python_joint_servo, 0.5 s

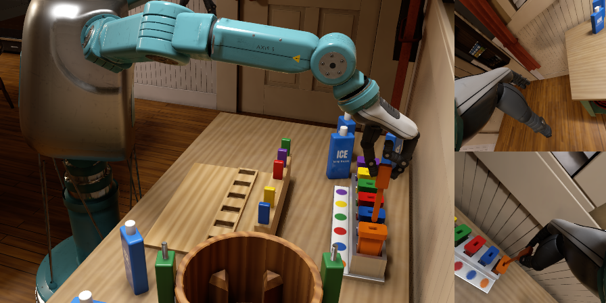R joints -18 113 10 52 120 -46 0, 518 -723 231, 2 0 -100, 86 -51 2, 8, tips 15 29 124, 16 61 125, 7 45 63. L joints 107 45 -52 141 84 -115 87, 398 173 303, 0 0 -100, -100 0 0, 96, tips 15 12 123, 21 -106 124, 4 -106 125. Torso joints 193. Base. Camera 67 -1277 628, 26 84 -48, 96 -29 0
right.servo_j([-0.314, 1.965, 0.178, 0.913, 2.088, -0.809, 0.002])
right.gripper.move(0.008)
right.move_thumb(0.015, 0.029, 0.124)
right.move_index(0.016, 0.061, 0.125)
right.move_middle(0.007, 0.045, 0.063)
left.servo_j([1.868, 0.792, -0.916, 2.467, 1.472, -2.010, 1.520])
left.gripper.move(0.096)
left.move_thumb(0.015, 0.012, 0.123)
left.move_index(0.021, -0.106, 0.124)
left.move_middle(0.004, -0.106, 0.125)
torso.move(0.193)
base.move(0.000, 0.000, 0.000)

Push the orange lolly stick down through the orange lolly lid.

right.servo_j([-0.376, 1.931, 0.141, 0.964, 2.107, -0.680, 0.015])
right.gripper.move(0.000)
right.move_thumb(0.016, 0.042, 0.121)
right.move_index(0.017, 0.050, 0.121)
